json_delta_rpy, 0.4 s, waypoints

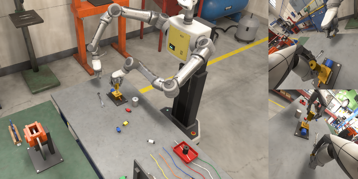R 632 -327 78, 0 0 -100, 40 91 0, 0, tips 18 40 122, 19 63 124, 7 49 68, -12 47 60. L 602 -107 134, 0 0 -100, -86 50 0, 26, tips 15 -29 134, 26 -72 135, 7 -71 136, -12 -47 60. Base. Camera 1363 1169 1299, -46 -63 -63, -82 57 3

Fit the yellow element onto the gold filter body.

{"right": {"position": {"x": 0.0, "y": 0.2, "z": 0.1}, "thumb": {"thumb_x": 2.0, "thumb_y": 29.0, "thumb_z": -16.0}, "index": {"index_x": 6.1, "index_y": -26.2, "index_z": -16.3}, "middle": {"middle_x": 0.0, "middle_y": -0.8, "middle_z": 0.6}, "ring": {"ring_x": 0.0, "ring_y": 0.1, "ring_z": 0.0}}, "left": {"position": {"x": -0.1, "y": 0.0, "z": -37.3}, "rotation": {"roll": -0.1, "pitch": 0.0, "yaw": 0.0}, "grip": 0.11, "thumb": {"thumb_x": 0.0, "thumb_y": -10.7, "thumb_z": -2.2}, "index": {"index_x": -1.7, "index_y": 5.7, "index_z": -0.7}, "middle": {"middle_x": -0.3, "middle_y": 5.8, "middle_z": -2.4}, "ring": {"ring_x": 0.0, "ring_y": -0.1, "ring_z": 0.0}}}
